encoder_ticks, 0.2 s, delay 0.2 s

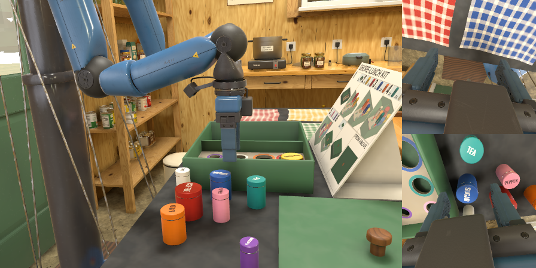R joints 7 6 101 0 -107 -6, 469 -260 124, 0 0 -100, -1 -100 0, 66. L joints 39 9 104 0 -113 -39, 387 468 156, 0 0 -100, 0 -100 0, 94. Torso joints 778. Base. Camera 550 -953 357, -20 94 -27, 98 19 -5
2124,2120,3201,2051,826,1976,66,2496,2146,3236,2048,761,1599,94,778,0,0,2048

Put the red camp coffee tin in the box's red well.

2243,2027,3299,2048,818,1857,66,2496,2147,3235,2048,762,1599,94,778,0,0,2048
